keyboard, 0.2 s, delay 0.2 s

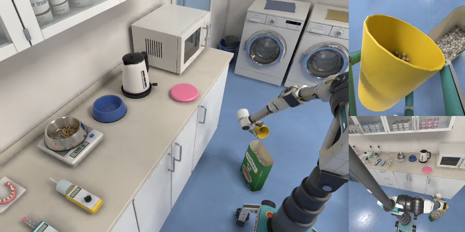R 642 1332 1237, 58 80 16, -70 59 -40, 47, tips 0 -69 201, 11 6 200, 1 8 197. Base. Camera 1798, 1 68 73, 100 -1 0

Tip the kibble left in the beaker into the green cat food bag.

> f2 w1 i1 x15
